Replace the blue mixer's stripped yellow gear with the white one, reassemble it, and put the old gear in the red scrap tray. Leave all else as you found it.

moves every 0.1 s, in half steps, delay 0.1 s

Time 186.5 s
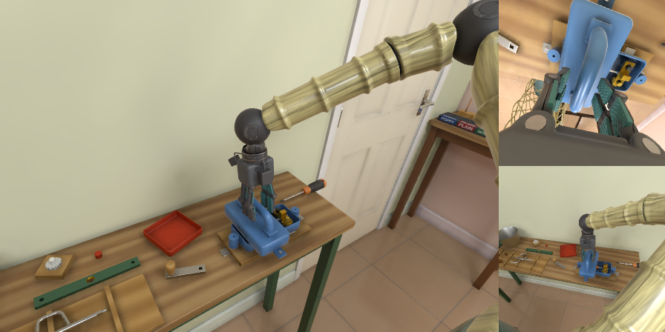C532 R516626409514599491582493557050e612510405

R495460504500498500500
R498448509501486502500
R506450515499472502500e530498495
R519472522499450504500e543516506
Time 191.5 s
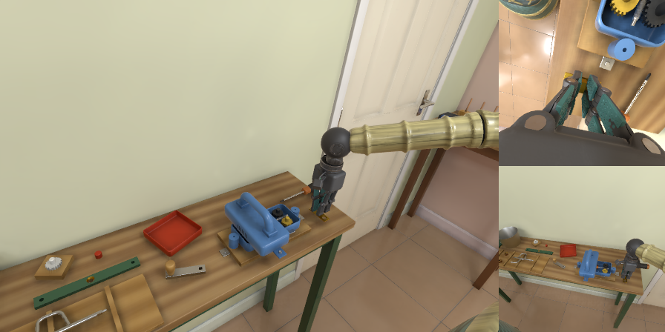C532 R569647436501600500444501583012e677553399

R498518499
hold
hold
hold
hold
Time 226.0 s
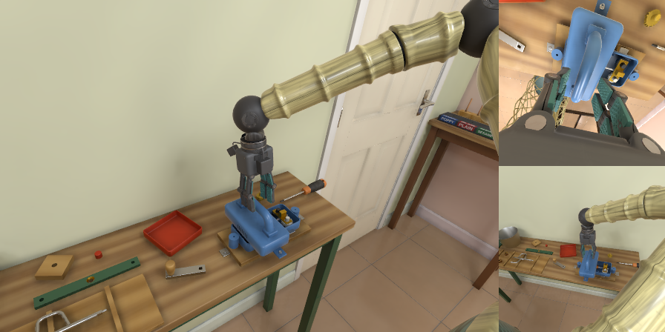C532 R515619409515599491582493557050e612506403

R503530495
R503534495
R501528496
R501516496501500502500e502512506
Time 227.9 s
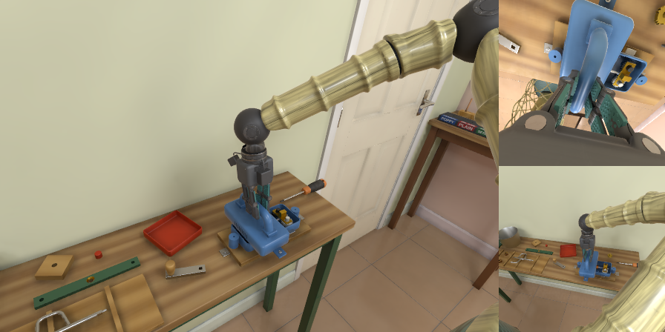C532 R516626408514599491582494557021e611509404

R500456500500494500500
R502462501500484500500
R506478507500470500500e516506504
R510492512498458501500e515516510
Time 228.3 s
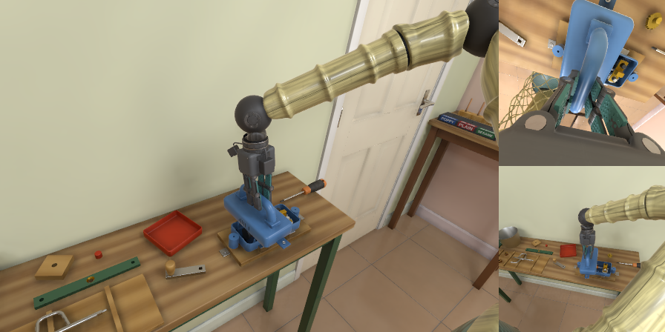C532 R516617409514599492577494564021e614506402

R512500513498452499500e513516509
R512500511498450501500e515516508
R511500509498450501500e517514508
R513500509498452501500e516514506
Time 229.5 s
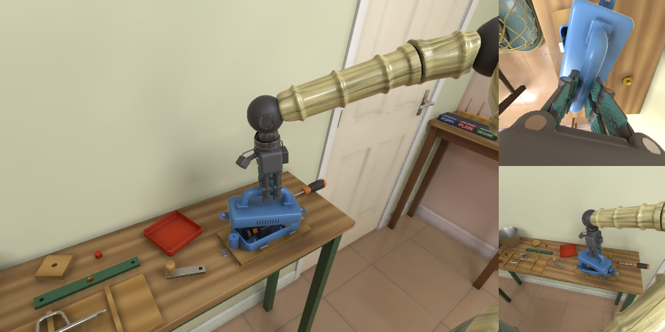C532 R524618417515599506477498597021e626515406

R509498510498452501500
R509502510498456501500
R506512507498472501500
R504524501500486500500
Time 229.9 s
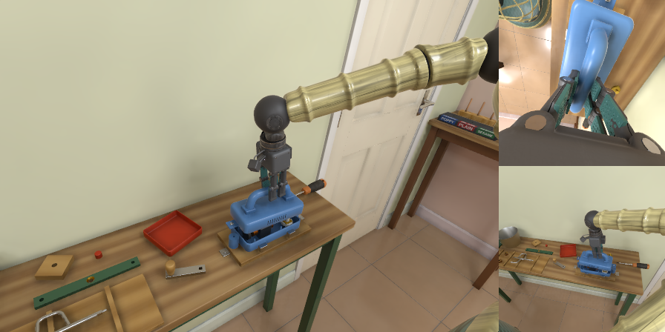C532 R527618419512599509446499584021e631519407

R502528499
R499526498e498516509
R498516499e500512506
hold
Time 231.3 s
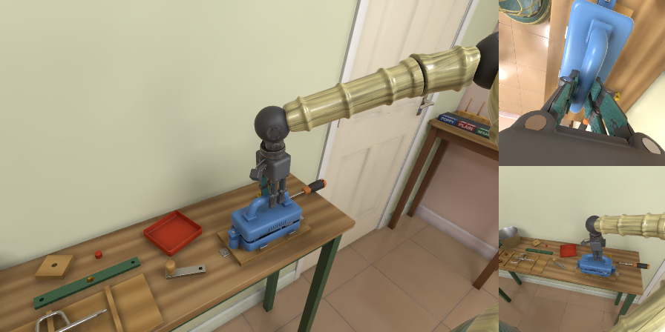C532 R527624419512599508443500582021e631522409

R500498500
hold
hold
hold
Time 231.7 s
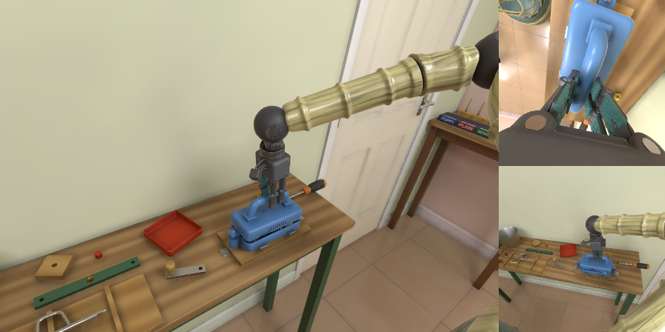C532 R527625420513599508443501582021e630522409

R499500498498498501500
hold
R498500501500500500500
hold
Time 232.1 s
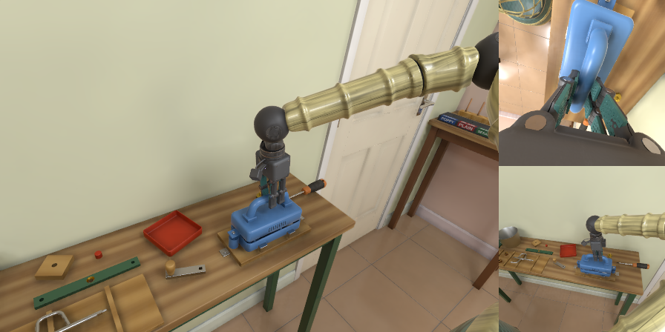C532 R527625420512599507443501582021e631523409

R499498498
hold
hold
hold
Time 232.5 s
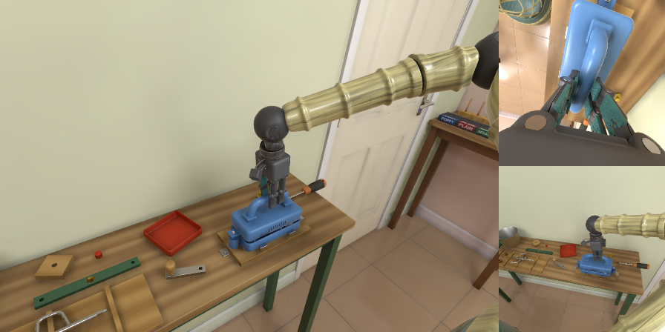C532 R527625420513599507443501582021e630522409

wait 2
R501500498
hold
R500500500
R500500500
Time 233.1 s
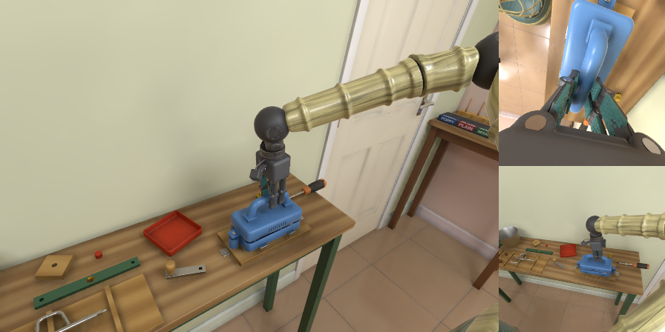C532 R527625419513599507443501582021e631522409

hold
hold
hold
hold
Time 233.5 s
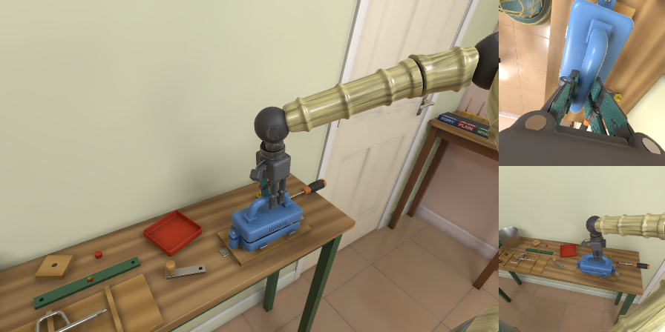C532 R527625420513599507443501582021e631523409

hold
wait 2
R499496498
hold
hold
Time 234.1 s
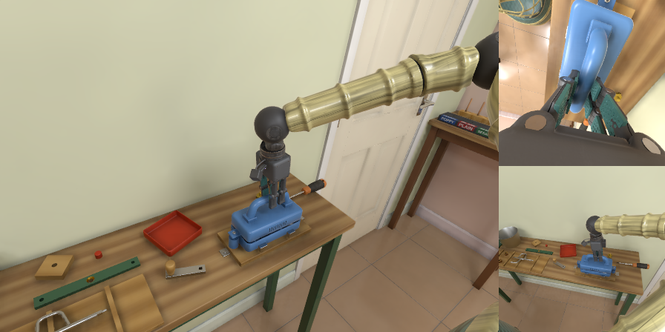C532 R527625419513599507443501582021e631522409

R500498500
hold
hold
R498498499
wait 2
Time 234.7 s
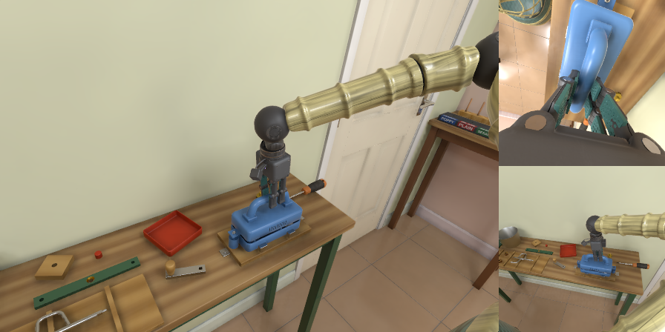C532 R527625420513599507443501582021e631522409

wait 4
R499500498
hold
R499502498
hold
hold
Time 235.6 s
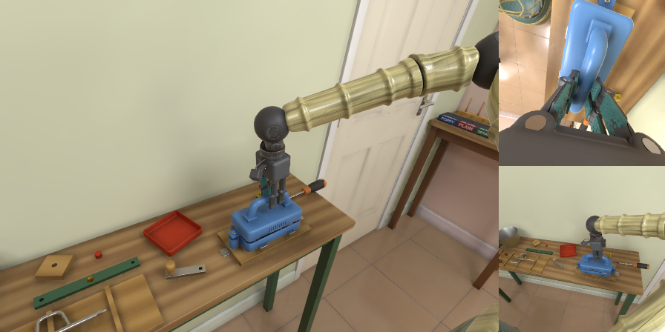C532 R527625419513599507443501582021e630522409

R499500498
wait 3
R500498500
R501498502
hold
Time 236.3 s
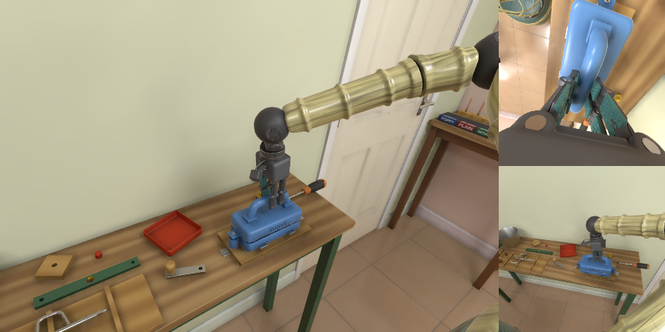C532 R527625419513599507443501582021e630522409

hold
R500500500
hold
R500500500
hold
R500500500
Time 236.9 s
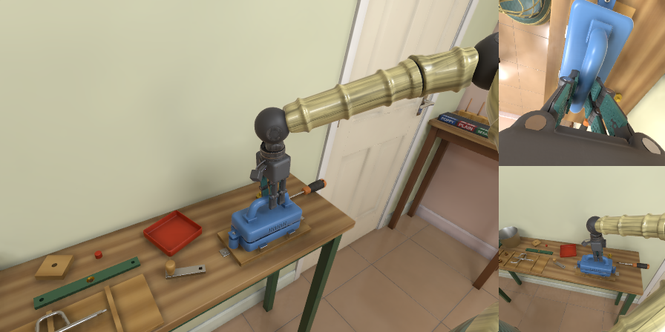C532 R527626420512599507443501582021e631523409

hold
hold
hold
R498500499
hold
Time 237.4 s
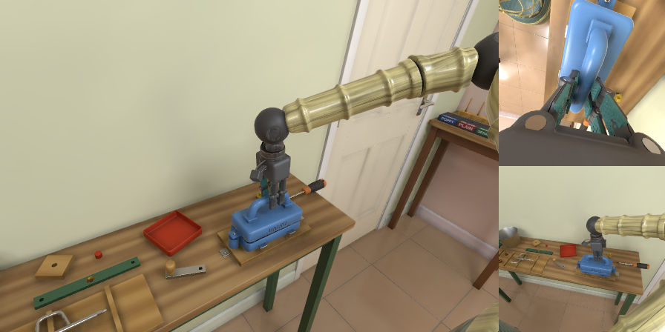C532 R527626420513599507443501582021e631523409

hold
hold
R499502498
R499504498502500499500
R499504496
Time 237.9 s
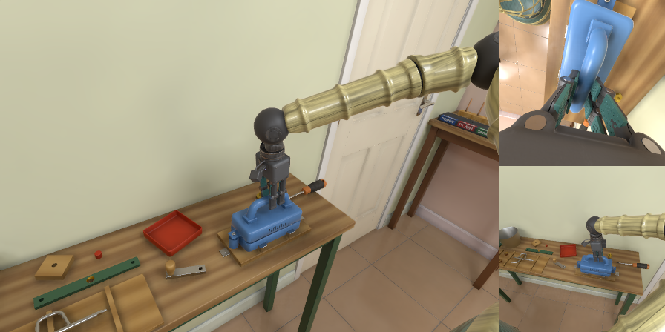C532 R527626420513599507443502582021e630523409

R497502497
R499502496500500500500
R499500498
hold
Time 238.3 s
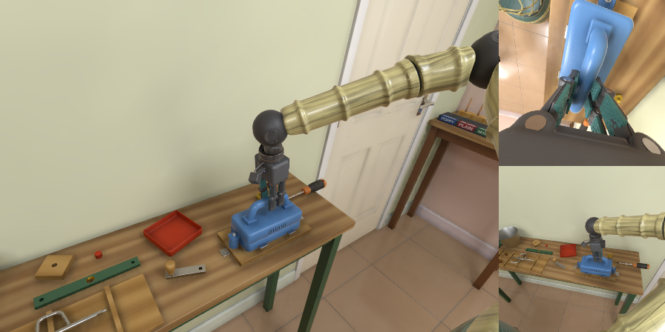C532 R527627419514599508443501582021e629522409

hold
R499500498500500500500
R499500498500500500531
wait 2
R500500500
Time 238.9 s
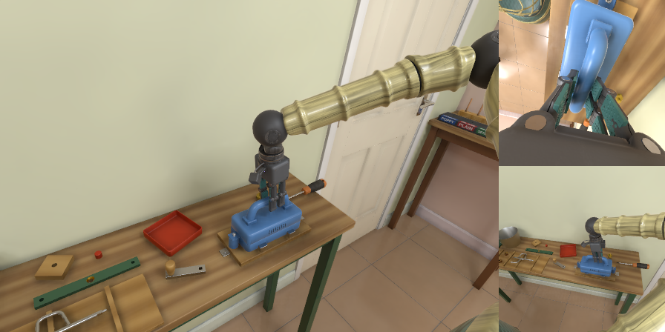C532 R527627419514599508443501582033e629522409

hold
hold
hold
hold
R495478497
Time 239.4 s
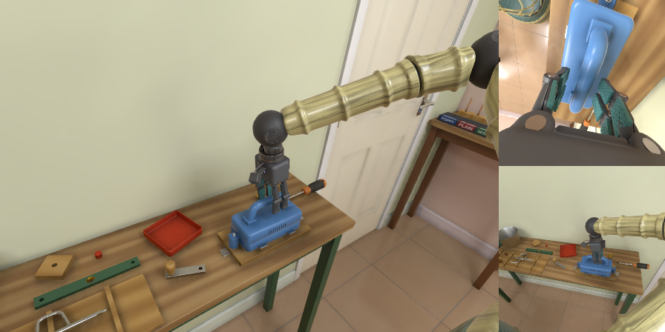C532 R527627419514599508443501582052e629522409

R493456496e507490494
R496440499499500502500
R505438509495500506500
R526456532488500516500
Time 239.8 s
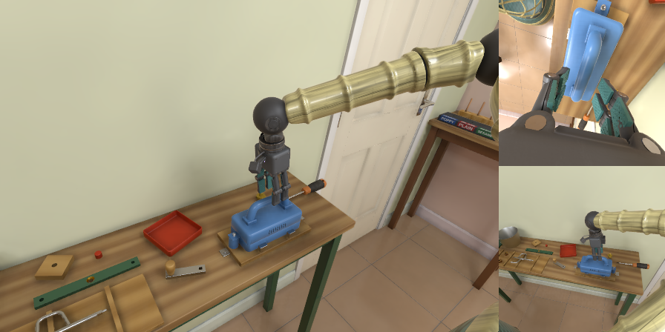C532 R526617419512599507443501582052e631520408

R545482553483502526500e610560493
R558498564480502531500e621582492
R558500564478500531500e611582486
R556498563478500531500e597582484
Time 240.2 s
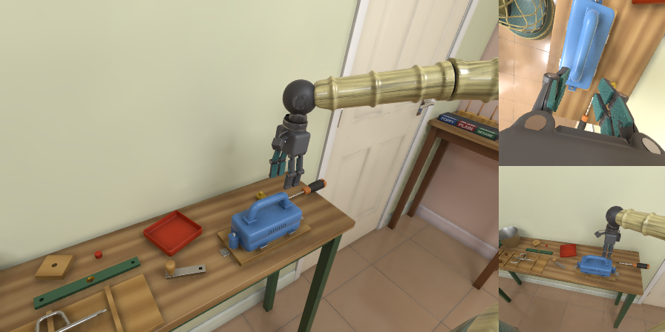C532 R536613431493600494443501582052e651530406

R554496561480502531500
R555496561480502531500
R558498564480500531500
R558498564480500531500
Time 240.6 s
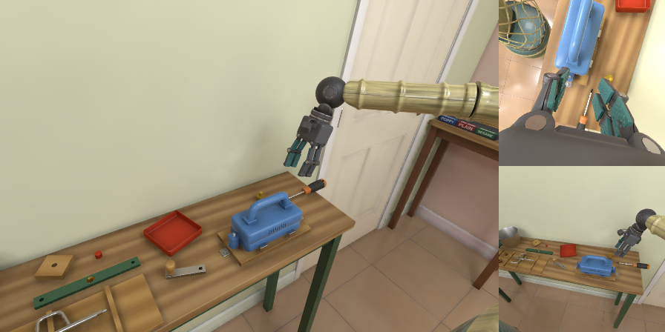C532 R549613445470593478443501582052e670546402

R554496563480502531500
R553502559480502531500
R552510556480502531500
R547522555480500531500
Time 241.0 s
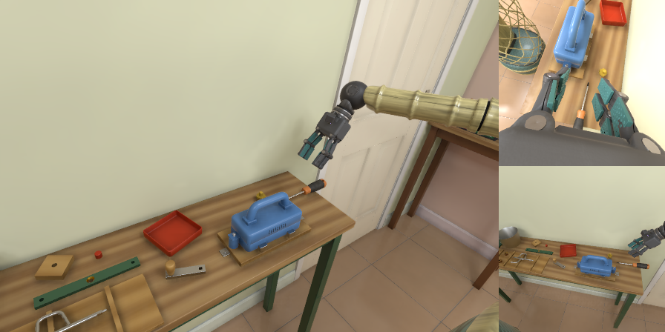C532 R561613458449579465444501583052e679557398

R544532552480500531500
R541542546480502531500
R540550543480502531500
R537554541480502531500
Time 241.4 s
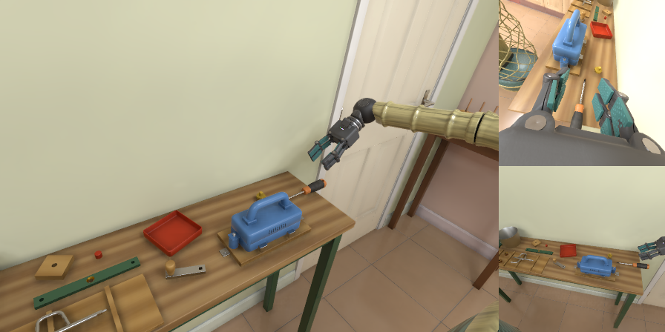C532 R571621470433558454444500583052e679564399

R535558540480500531500
R534558538479500529500
R534558538479502529500e450552536
R534556538480502531500e440558536
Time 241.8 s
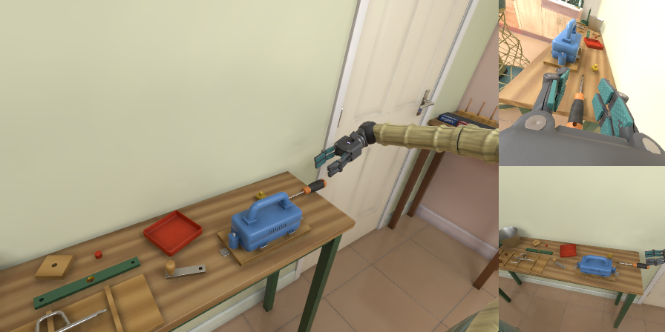C532 R580633479422533447444500583052e672571405

R533558534480502531500e424560541
R523564529484500523500e418568539
R513570517488500516500e422576531
R503560503494500508500e445574518
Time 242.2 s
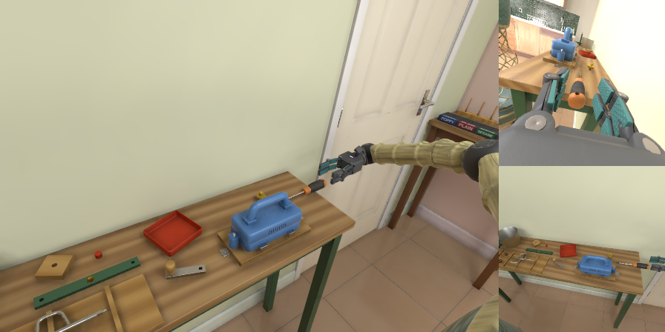C532 R588647488417509445444500583052e658582412

R496542495499500502500
R495522491
hold
hold
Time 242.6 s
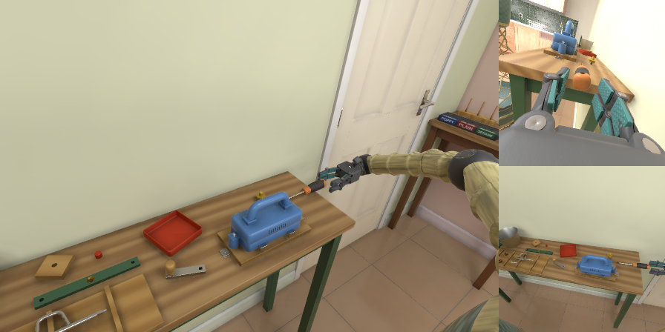C532 R588656488417506445445500583052e652591414

hold
hold
hold
R496500495
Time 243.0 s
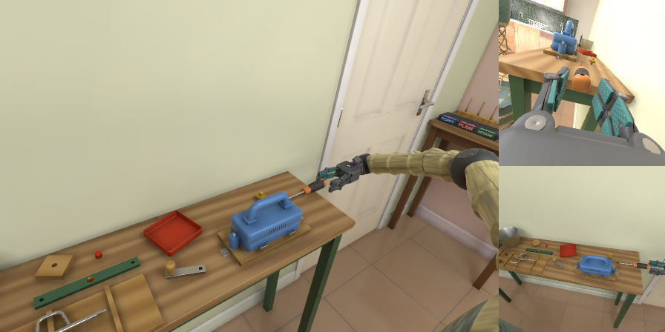C532 R588655488417506445445500583052e653590414

hold
hold
hold
R489502491
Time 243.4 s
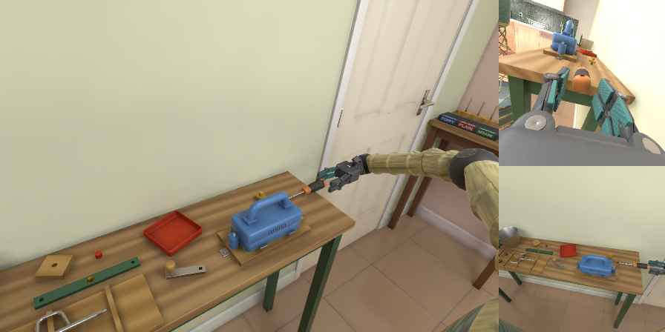C532 R587655487417506445444500583052e653590414

R476502482
R470502477
R470504477
R473504479
